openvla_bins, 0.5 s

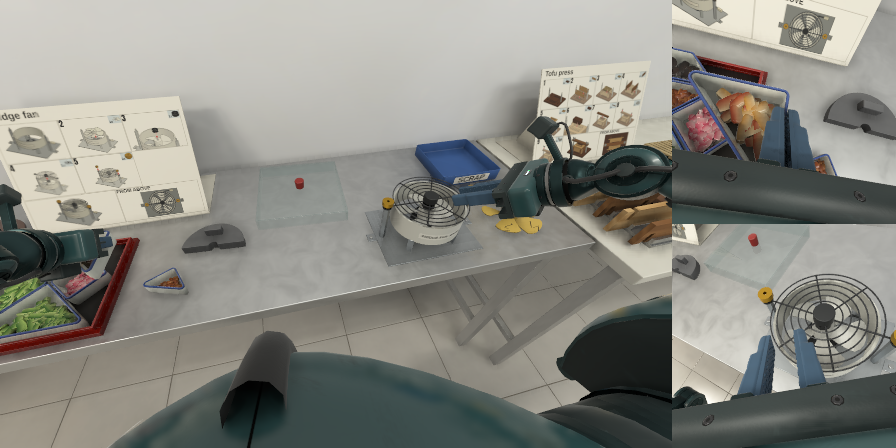R 240 -53 488, -59 4 81, 67 -53 52, 21. L -444 36 492, -16 -4 99, 98 -16 15, 3. Base. Camera 510, 0 -69 -72

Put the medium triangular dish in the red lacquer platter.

128 128 128 128 128 128 49 98 122 167 128 128 128 0 128 128 128
